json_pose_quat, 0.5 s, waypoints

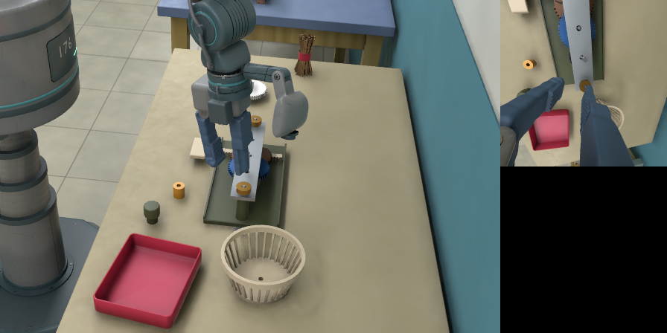R 566 -311 121, 15 -6 -99, 92 -36 16, 33. Camera 656 -1173 771, -7 80 -60, 99 12 5
{"arm": {"position": [0.566, -0.311, 0.121], "rotation": [0.066, 0.822, 0.563, 0.045], "gripper": 0.033}}

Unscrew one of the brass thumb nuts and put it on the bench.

{"arm": {"position": [0.587, -0.320, 0.081], "rotation": [0.081, 0.828, 0.552, 0.055]}}
